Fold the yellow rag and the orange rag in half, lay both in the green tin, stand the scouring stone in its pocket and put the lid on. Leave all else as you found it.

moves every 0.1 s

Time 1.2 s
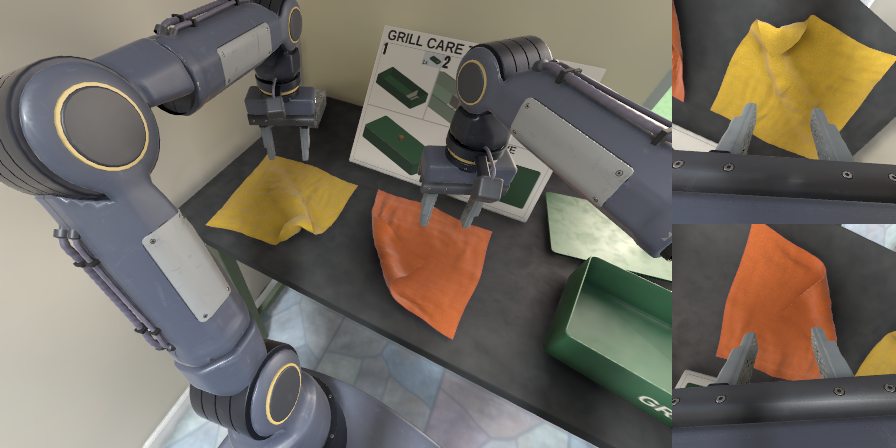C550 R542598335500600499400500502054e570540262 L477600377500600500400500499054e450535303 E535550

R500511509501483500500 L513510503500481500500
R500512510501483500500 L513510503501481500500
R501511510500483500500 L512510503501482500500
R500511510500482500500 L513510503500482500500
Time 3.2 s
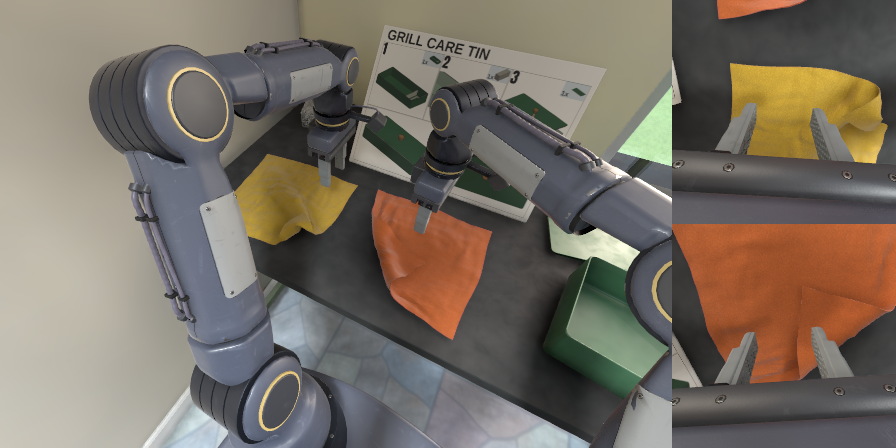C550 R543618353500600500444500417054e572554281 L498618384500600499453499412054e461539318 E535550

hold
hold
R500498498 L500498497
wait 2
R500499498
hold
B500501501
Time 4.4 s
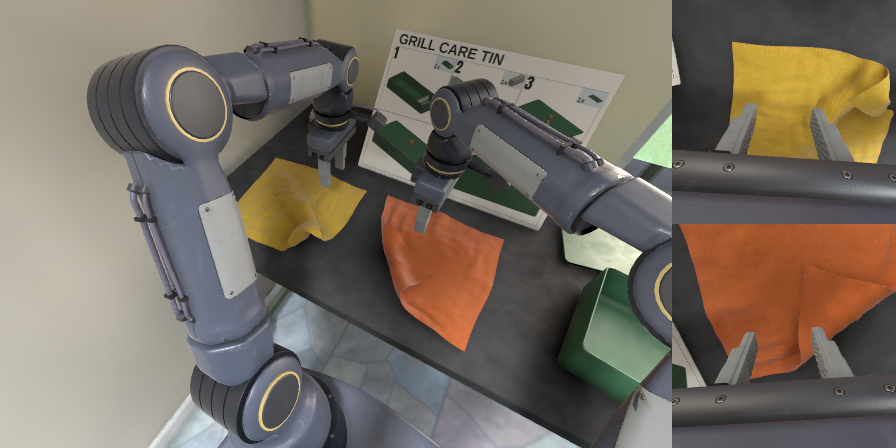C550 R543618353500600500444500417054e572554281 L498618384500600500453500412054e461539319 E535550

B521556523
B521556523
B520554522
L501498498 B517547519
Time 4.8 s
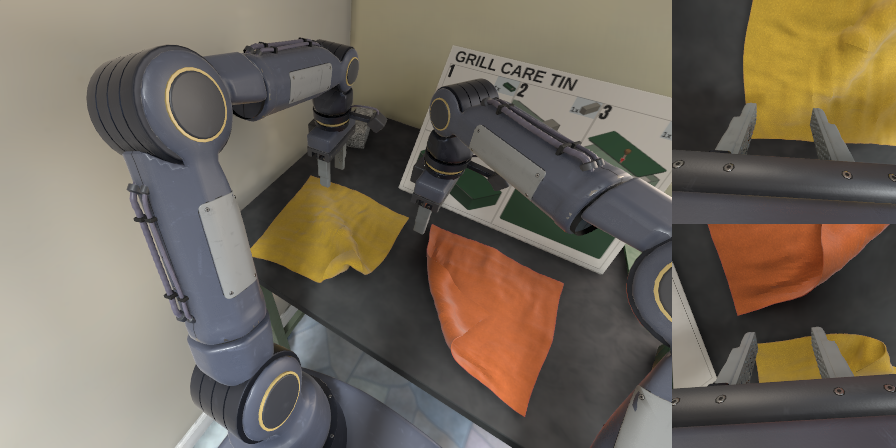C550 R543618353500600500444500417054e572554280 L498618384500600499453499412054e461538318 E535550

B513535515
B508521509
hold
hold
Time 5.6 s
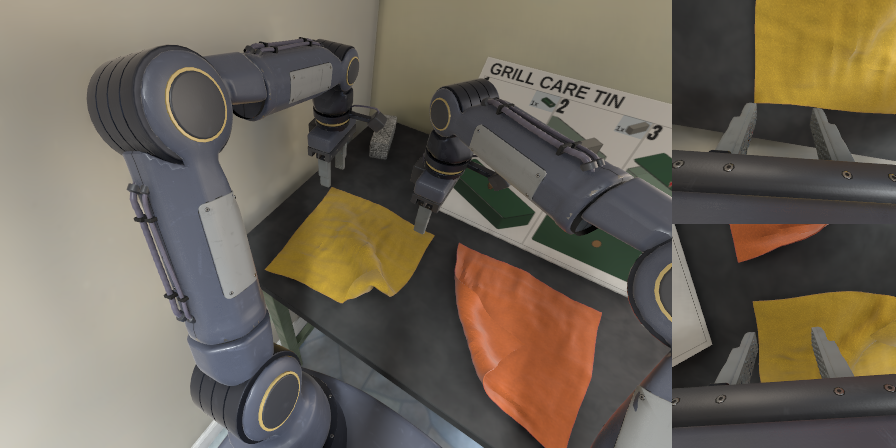C550 R543618353500600500444500417054e572554280 L498618384500600499453499412054e461538318 E535550

hold
R500514499 L500514499500501500500
R500529500 L500529500501502500500
R501535501 L500534501
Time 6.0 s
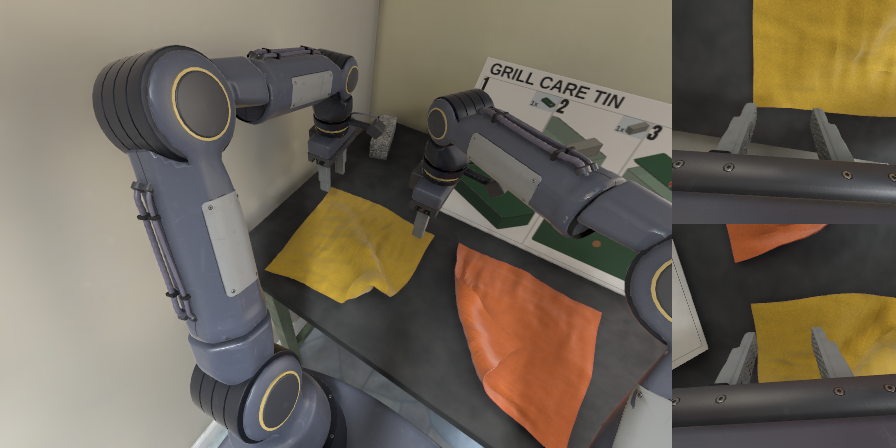C550 R543623353500600500444500417054e573555281 L498623384500600500452500412054e462539319 E535550

R500529500 L501529500
R500522500 L500522500500501500500
R500517499 L500518499
R501516499 L500516499
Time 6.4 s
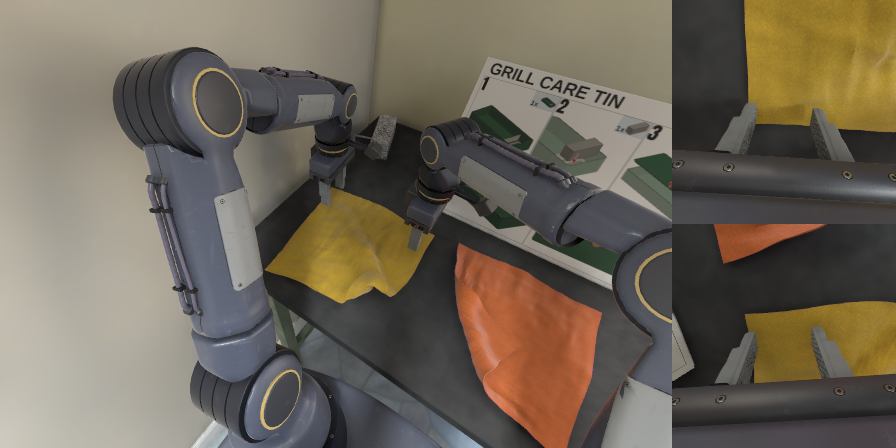C550 R543634354500600500444500417054e574558284 L498634385500600500450500413054e464541323 E535550

R501514499501500500460 L501514498501500500460
R500509499501500500460 L501509499501500500460
R500504498500500500460 L500504499500500500460
R500501498 L500500499
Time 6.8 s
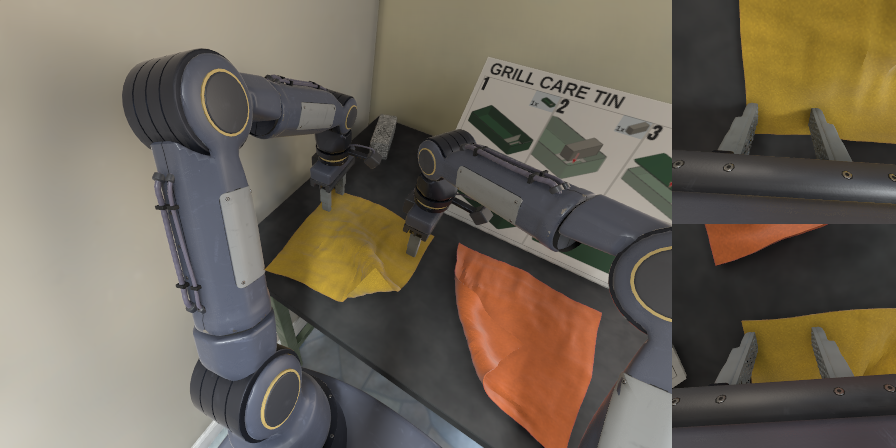C550 R543638354500600500444500417054e574559284 L498638385500600500450500413043e464542324 E535550

R500501499 L500501498500500500490
R500500499500500500490 L500500499500500500490
R500500499500499500490 L500499499500500500490
R500500499500499500490 L500499499500500500490
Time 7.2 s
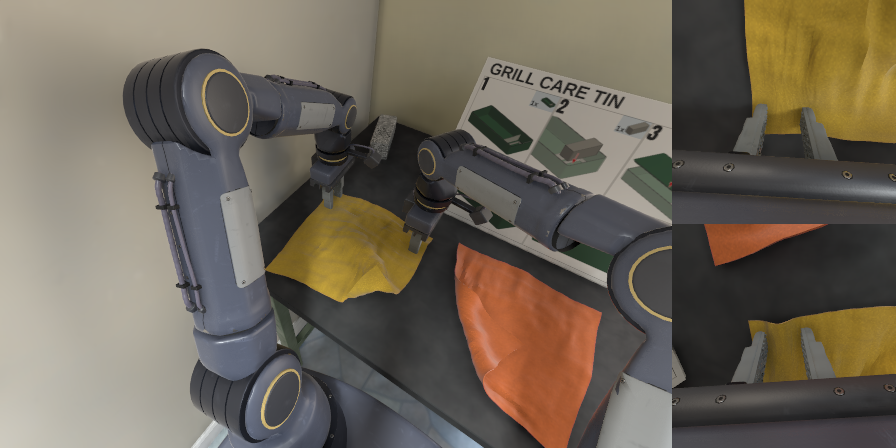C550 R543638354500600500444500417033e574559285 L498638385500600500450500413033e464542325 E535550

R500500499500500500490 L500499499500500500490
R500500499500500500490
R500500498500500500490 L501500498500500500490
R500500498500500500490 L501500498500500500490
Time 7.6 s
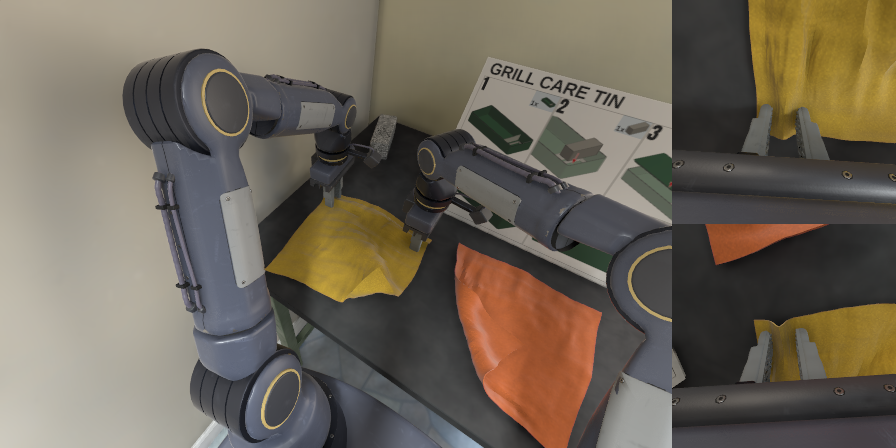C550 R543638354500600500444500417023e574559285 L498638385500600500450500413023e464542324 E535550

R500500499500500500490 L500499499500500500490
R500500499500500500490 L500499499500500500493
L500500499500500500493
R500500498500500500493 L500500499500500500494
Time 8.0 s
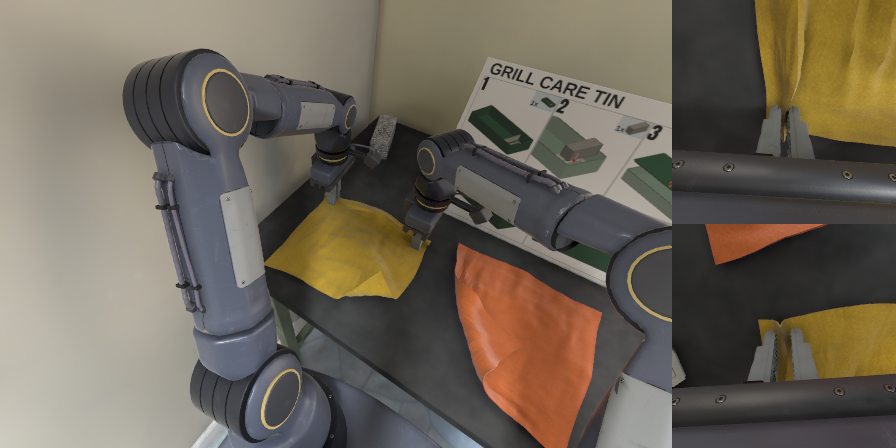C550 R543638354500600500444500417013e574559285 L498638385500600500450500413003e464542324 E535550

R500500498500500500493 L500499499501500500495
R500500499500500500493
hold
R500500499500500500495
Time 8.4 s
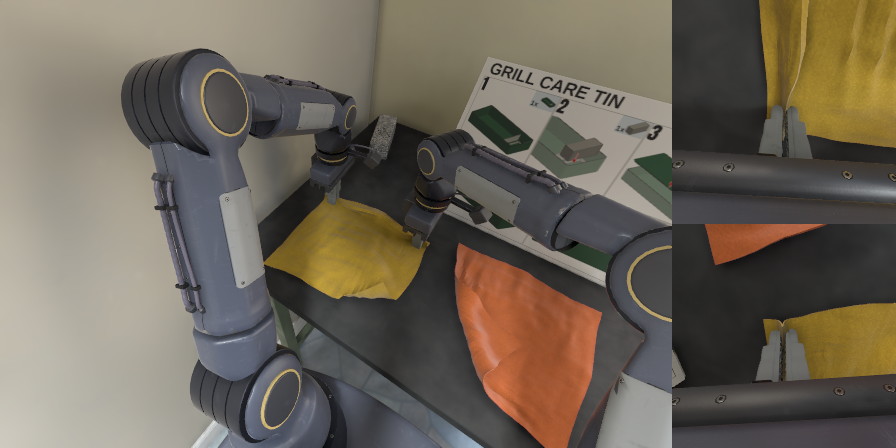C550 R543638354500600500444500417003e574559285 L498638385500600500450500413003e464542324 E535550

hold
R500499499
R501486500502500499500 L501486500501501499500
R502467501504500498500 L501467501503502498500
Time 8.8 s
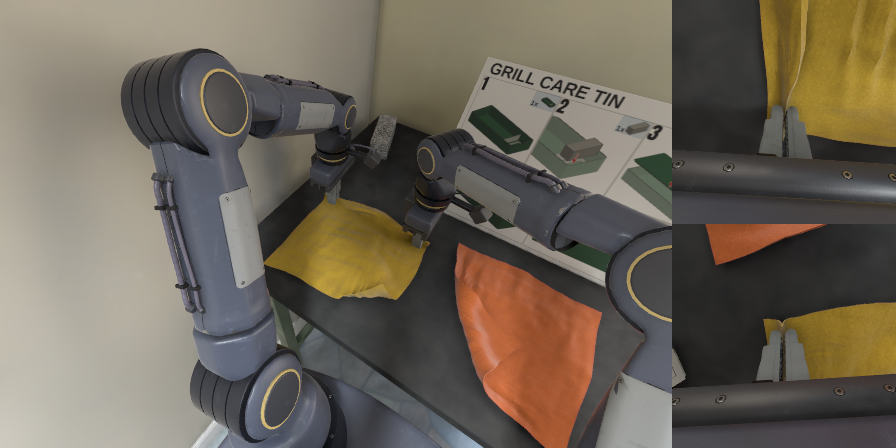C550 R543637354501600500444500417003e573558284 L498637385500600500450501413003e464541323 E535550

R502449502505500497500 L502450502505503497500
R503443503505501497500 L502443502505503497500
R503441504505501497500 L502441504505504497500
R503442504505500496500 L502442504505504497500
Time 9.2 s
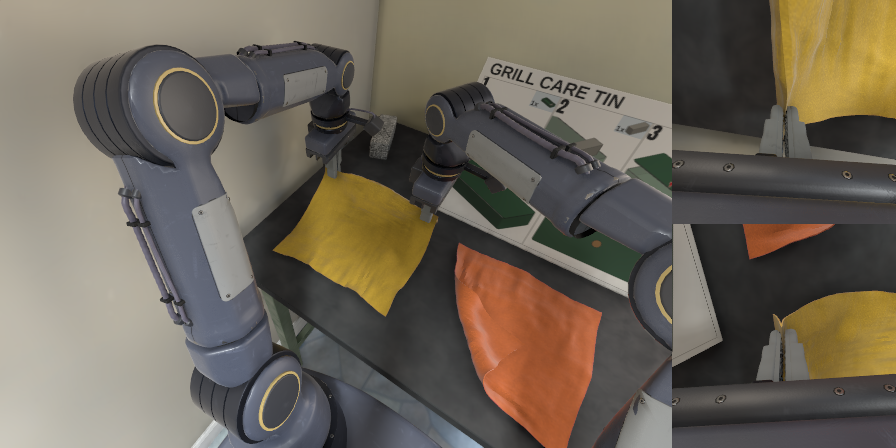C550 R544615355505600507444508418003e571552279 L499615386505600507446509416003e459537315 E535550

R503440505507500495500 L503440505507503496500
R504440506509500494500 L503440505509501494500
R505441507511500493500 L504440506510500493500
R505442508511499492500 L503442506511499493500
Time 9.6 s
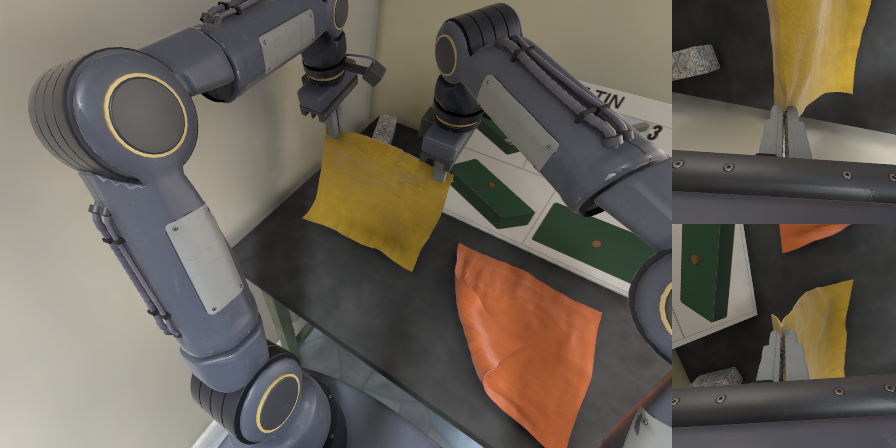C550 R545592358512598518445522419003e565548275 L500591389512598518445522419003e456535309 E535550

R499460498508499494500 L498460497508499495500
R489488483503499498500 L488488482
R481516471498500501500 L481515471498500501500
R478531465495500504500e513491484 L477531465494500504500
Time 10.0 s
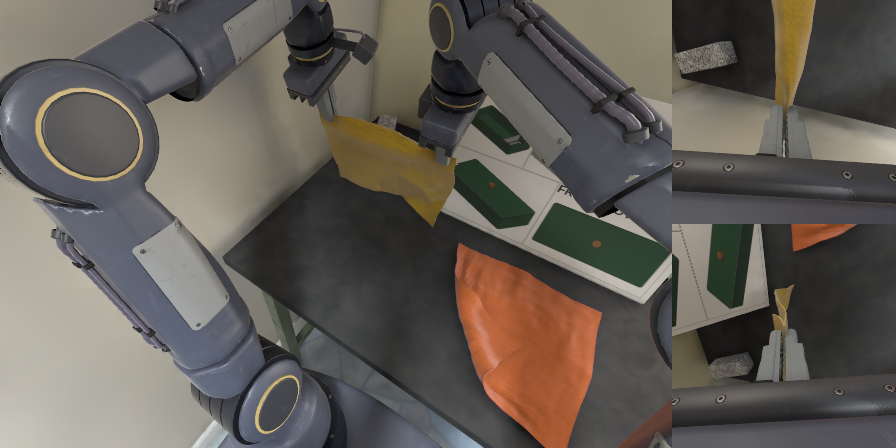C550 R542584354516596524447529420003e564543269 L496584384516596524447529420003e450534301 E535550

R477540463492500506500 L476540463492500506500
R477542462491500507500 L476542463491500506500
R476541463490500507500 L476541463491500506500
R476542463490500506500 L476542463490500506500
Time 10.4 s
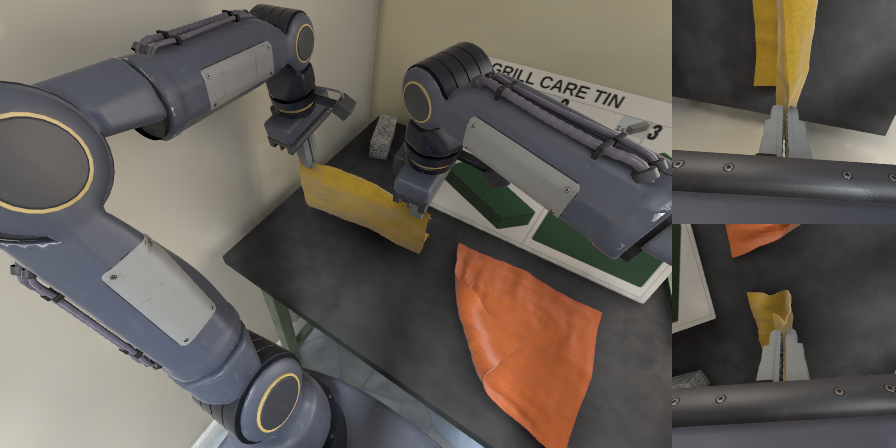C550 R532601339508599513445515418003e568541265 L486601370508599513445515418003e445534293 E535550

R478539465491500506500 L478539464491500506500
R481534469492500506500 L481534469492500506500
R486523478494500504500 L487523478494500504500
R493510489 L494510490497500502500
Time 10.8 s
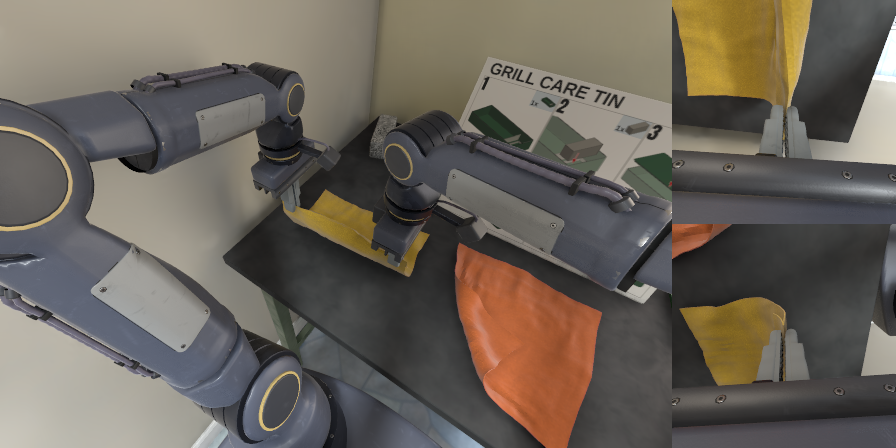C550 R524615327501600501445502417003e570541265 L478615357501600501445502417003e444534290 E535550

R499501497
hold
hold
hold
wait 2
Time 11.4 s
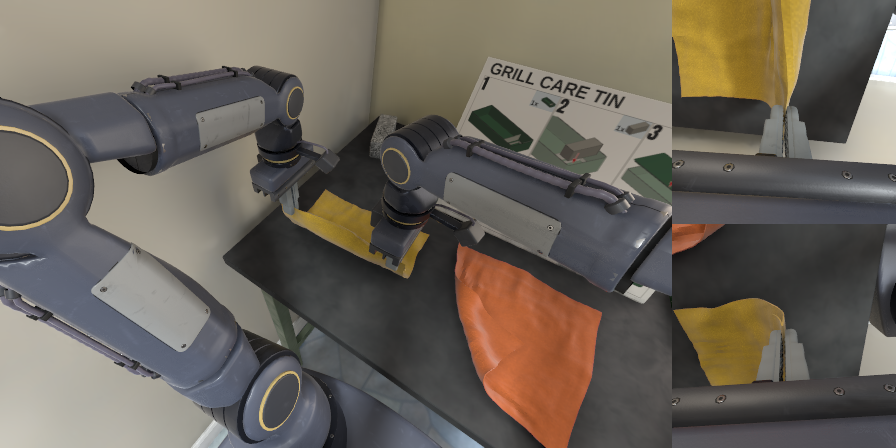C550 R524615327501600501445501417003e570541265 L478615357501600501445501417003e444534290 E535550

R508504512 L507503511
R517508525 L515508524
R524512537501500500500 L522512534501500500500
R525513539 L523513535
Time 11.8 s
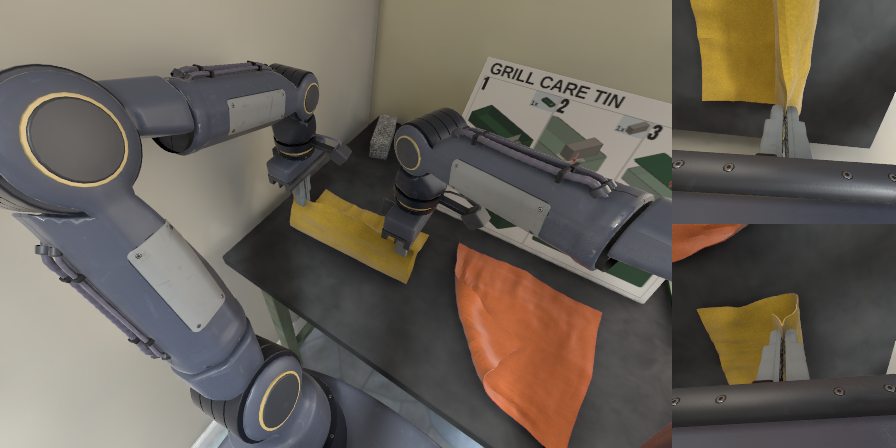C550 R530619338501600501445502417003e570545270 L484619367501600501445501417003e449534299 E535550

R526513540 L524512537502500499500
R526513539501500499500 L524513537
R525513538502500499500 L523513536
R522515535 L521514532501500499500
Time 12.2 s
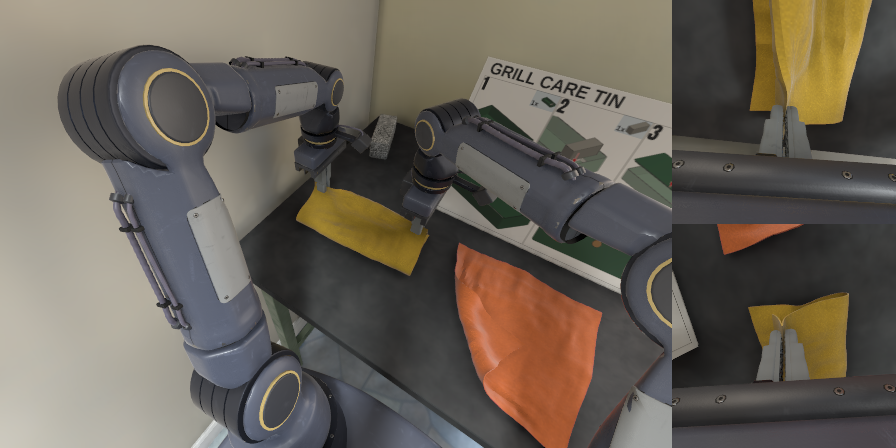C550 R541625354502600502445503417003e571553280 L494625382501600502445502417003e458537314 E535550

R516519524 L514518522
R509524512 L508524511
R503526502 L502527502501500500500
R500525498501500500540 L500525498501500500540
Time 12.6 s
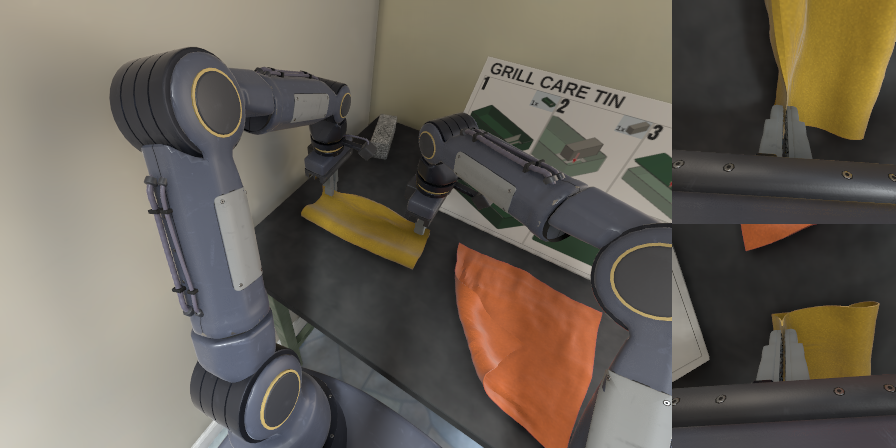C550 R544635359502600503445504417003e571559285 L497635387502600503445504417003e463541322 E535550

R499517497501500500540 L499516497501500500540
R498506496500500500540 L497507495500500500540
R496500493500500500540 L496500493500500500540
R494500490500500500540 L494499489500500500540
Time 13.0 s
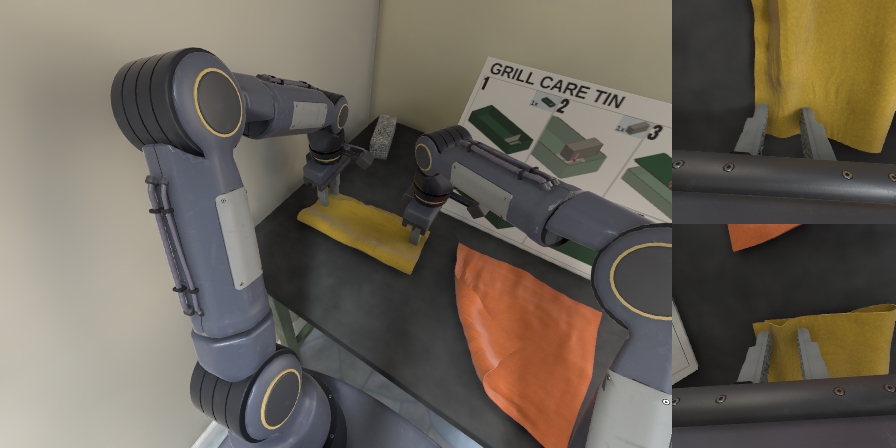C550 R543638357502600503445504417033e571560286 L495637386502600503445504417039e463541323 E535550

R493499488500500500538 L493499488500500500532
R493500488 L493500488
R493500489 L494500490
R495500491 L495500491
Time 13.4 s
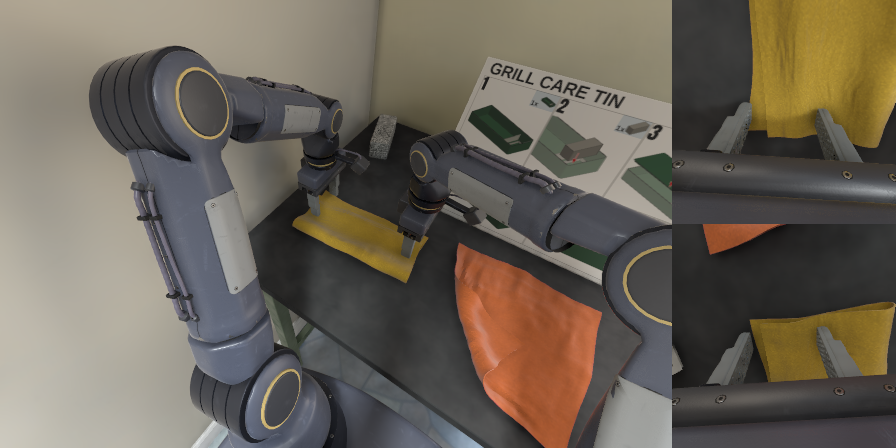C550 R540637354502600503445504417064e571557284 L493637382502600503445504417063e461539319 E535550

R497500494 L497500494
hold
hold
hold
R500482499 L499482498
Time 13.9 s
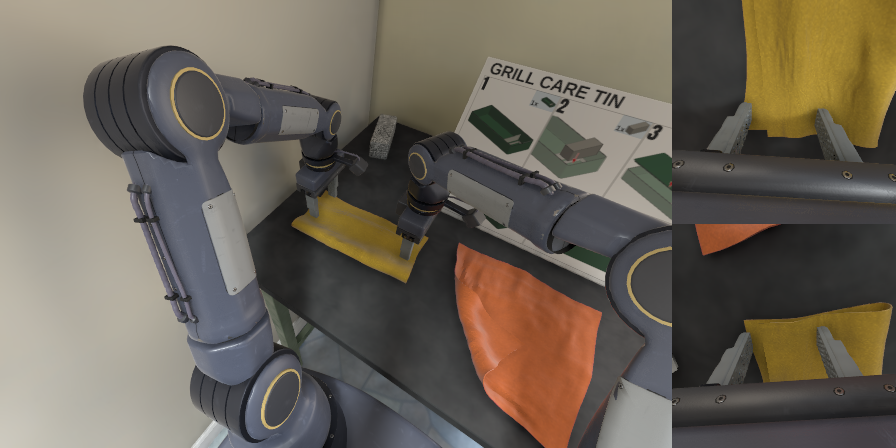C550 R540637353502600503445504417064e571556283 L492637381502600503445504417063e460539319 E535550

R502466498500500500490e503493492 L502466497500500500491
R513460491 L514460491
R527470482 L529470484
R538482476 L540481478500499501500
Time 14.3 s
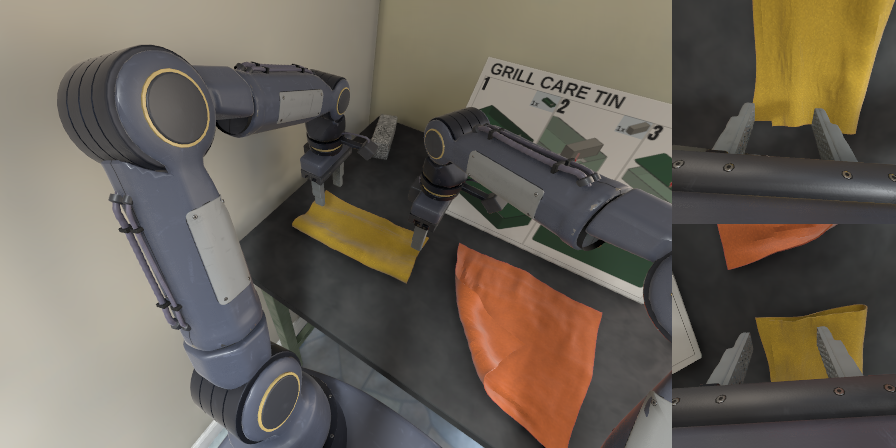C550 R545625350502600503445504417062e575552277 L498625378502600503445504417054e459537313 E535550

R543491472 L545490475499499501500
R545495471499501501500 L547495473499499501500
R546495470 L548496473499499500500
R545496471 L547496472e515502507
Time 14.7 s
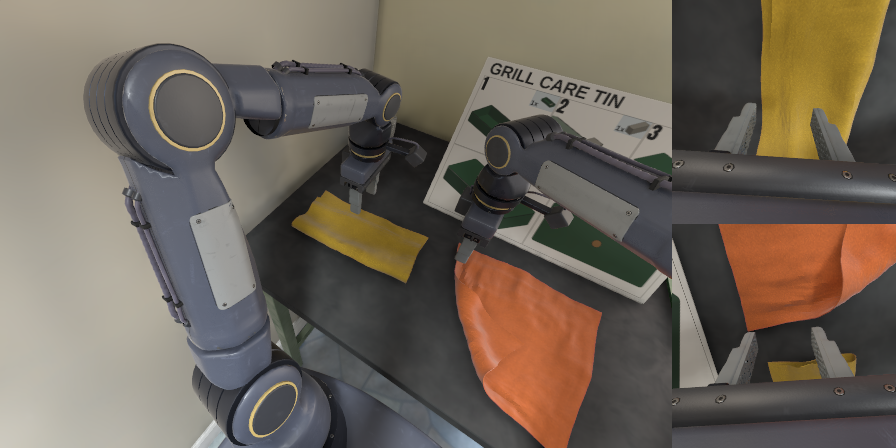C550 R563622339501600503444503417054e585546264 L516622368501600502446502416054e464536314 E535550

R546496471499500500500 L547496473499499500500
R546496471 L548496473
R545496471 L547496473500499500500
R545496470499500500500 L547496472500499500500
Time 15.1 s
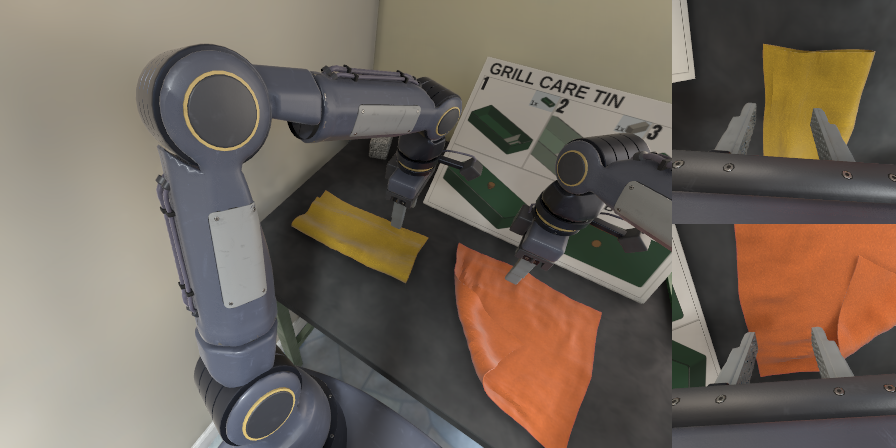C550 R581620327501600502444502417054e592543251 L535620357500600501447501415054e472537316 E535550

R546495471 L547495473499499500500
R546495472499500500500 L548495473499499500500
R545496471 L547496474499499500500
R540496473499501500500 L542496476
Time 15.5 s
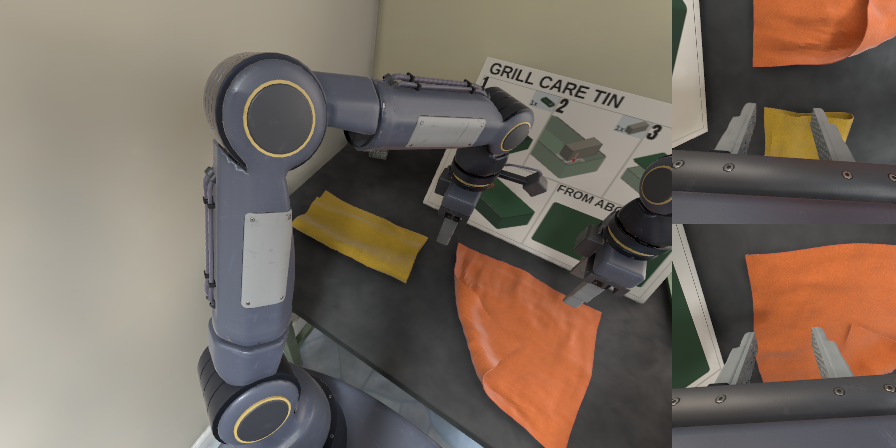C550 R600619316500600501444501417054e595541239 L555619347500600500449500414054e485539318 E535550

R533496478 L534497480500499500500
R519497488 L520498488
R507499495500500500500
hold
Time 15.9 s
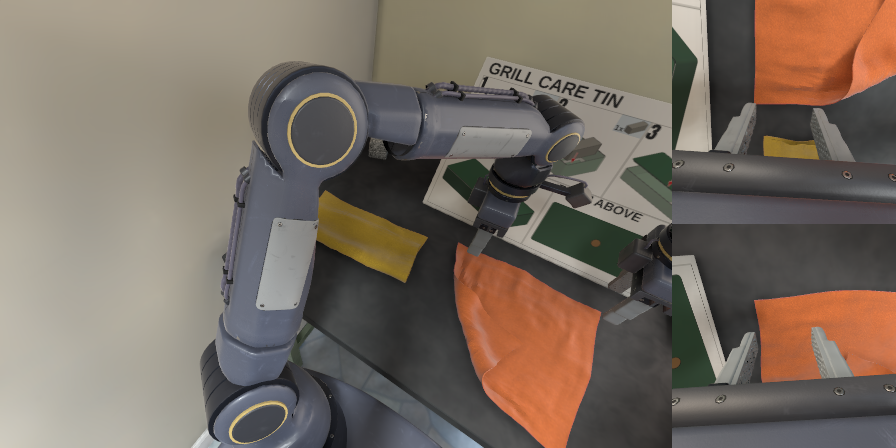C550 R609618310500600500444500417054e595541235 L565618341499600500449500414054e492540317 E535550

R499499500
hold
hold
R499500500
R498500501 L498500501
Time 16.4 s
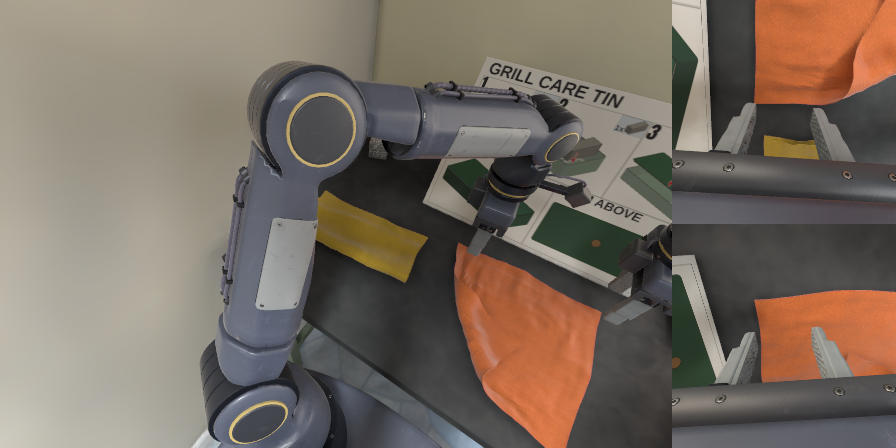C550 R609618310500600500443500417054e596541235 L564618342500600500449500414054e492540317 E535550

hold
hold
hold
R500514499 L501514499
